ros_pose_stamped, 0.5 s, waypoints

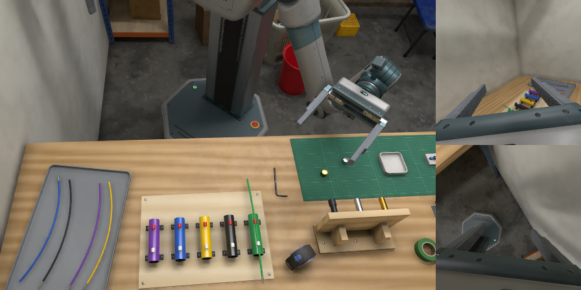R 392 -322 216, 0 0 -100, 0 -100 0, 128. L 432 556 308, 99 -8 -7, -9 -100 -1, 128. Camera 932 561 942, -46 -25 -85, -59 81 8
right_pose: {position: {x: 0.3915, y: -0.3218, z: 0.2165}, orientation: {x: 1.000, y: 0.000, z: 0.000, w: 0.000}}
right_gripper: {position: 0.1280}
left_pose: {position: {x: 0.4315, y: 0.5559, z: 0.3081}, orientation: {x: 0.731, y: -0.035, z: 0.681, w: 0.025}}
left_gripper: {position: 0.1280}

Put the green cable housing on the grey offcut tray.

right_pose: {position: {x: 0.3918, y: -0.3212, z: 0.2697}, orientation: {x: 1.000, y: -0.001, z: 0.000, w: 0.000}}
left_pose: {position: {x: 0.4310, y: 0.5565, z: 0.3612}, orientation: {x: 0.731, y: -0.035, z: 0.681, w: 0.025}}
